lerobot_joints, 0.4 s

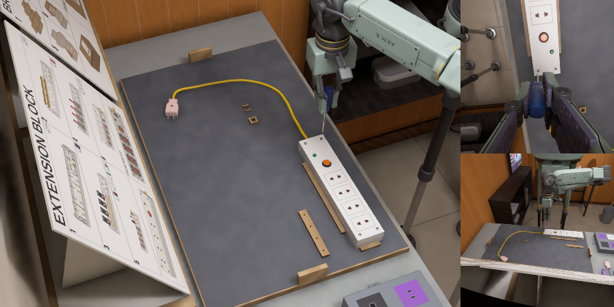R joints -73 115 65 131 56 94 -150, 534 0 172, -1 4 -100, 100 -5 -1, 14. Torso joints 607. Base. Camera 972 861 1124, -17 -63 -76, -96 28 -2
{"j1.pos": -73.3, "j2.pos": 114.9, "j3.pos": 64.8, "j4.pos": 130.6, "j5.pos": 55.9, "j6.pos": 93.5, "j7.pos": -150.2, "grip.pos": 11, "t1.pos": 606.5, "forward.pos": 0.0, "left.pos": 0.0, "turn_left.pos": 0.0}

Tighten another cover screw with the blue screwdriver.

{"j1.pos": -69.9, "j2.pos": 113.6, "j3.pos": 67.3, "j4.pos": 131.7, "j5.pos": 59.5, "j6.pos": 95.2, "j7.pos": -153.4, "grip.pos": 4, "t1.pos": 605.4, "forward.pos": 0.1, "left.pos": 0.0, "turn_left.pos": 0.0}
